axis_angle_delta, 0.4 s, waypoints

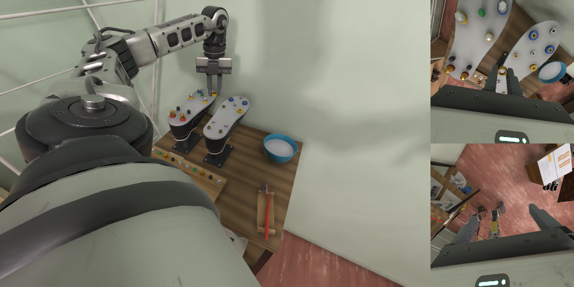R 379 -270 263, 0 0 -100, 0 -100 0, 110. L 388 558 229, -1 -1 -100, 78 -63 0, 20. Base. Head 58 44. Camera 84 70 530, 38 61 -70, 85 -53 0

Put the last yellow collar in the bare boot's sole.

right position: 0.0 0.0 0.0
left position: 3.9 -0.3 -2.9; rotation: 0.75 -0.63 -0.19 0.4; gripper: 0.0
base: 0.0 0.0 0.0
